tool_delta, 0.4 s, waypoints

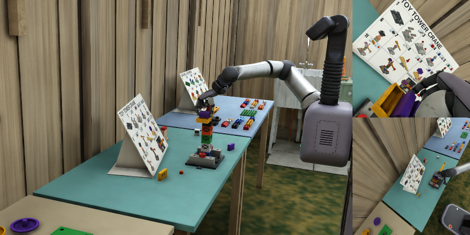R 136 411 1697, 0 100 2, -94 0 33, 26, tips 12 13 105, 12 66 105, 5 38 53, -8 36 47. Base. Camera 651, 1 25 97, 100 -4 0

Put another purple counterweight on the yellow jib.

R498501446500500500510t500491500i500509500m500500502r500500502 B500500500
